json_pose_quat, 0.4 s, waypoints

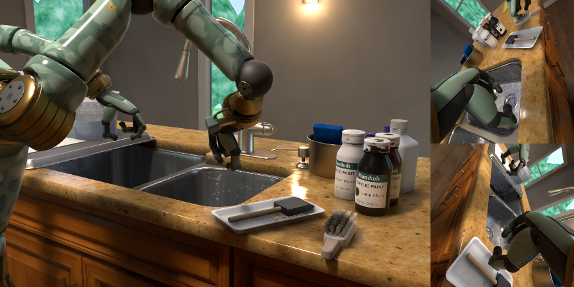R 374 -299 115, 20 0 -98, 48 87 10, 12, tips 14 22 91, 14 57 92, 5 37 62. L 390 -25 129, 0 1 -100, -64 77 0, 15, tips 14 -20 90, 14 -59 91, 5 -36 62. Camera -248 -683 313, 82 54 -21, 55 -84 0
{"right": {"position": [0.374, -0.299, 0.115], "rotation": [0.096, 0.254, 0.962, 0.027], "gripper": 0.012, "thumb": [0.014, 0.022, 0.091], "index": [0.014, 0.057, 0.092], "middle": [0.005, 0.037, 0.062]}, "left": {"position": [0.390, -0.025, 0.129], "rotation": [0.002, -0.341, 0.940, 0.002], "gripper": 0.015, "thumb": [0.014, -0.020, 0.090], "index": [0.014, -0.059, 0.091], "middle": [0.005, -0.036, 0.062]}}

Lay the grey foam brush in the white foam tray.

{"done": true}
